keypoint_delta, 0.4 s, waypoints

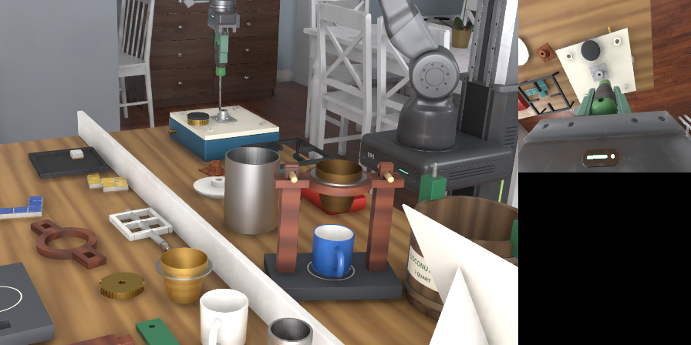R -86 385 1924, 0 100 0, -31 0 95, 33. Base. Camera 1403, 1 34 94, 100 -4 0

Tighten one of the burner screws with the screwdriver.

R503500502502500544497500456 B500500500
